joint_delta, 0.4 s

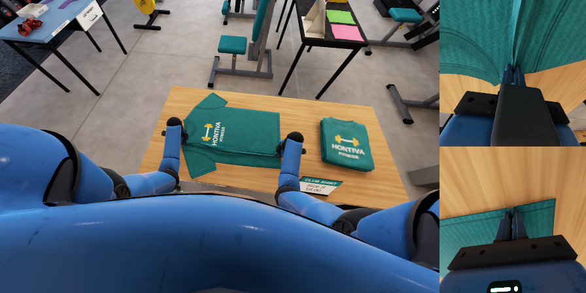R joints 13 12 74 0 -86 -103, 497 -311 16, 0 0 -100, -100 0 0, 8. L joints 13 12 75 0 -86 -103, 494 311 16, 0 0 -100, -100 0 0, 6. Torso joints 780. Base. Camera 91 9 884, 43 6 -90, 15 -99 0

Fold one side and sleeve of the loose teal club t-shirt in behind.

R493499554500446507501 L506504547499449494499 B500500500
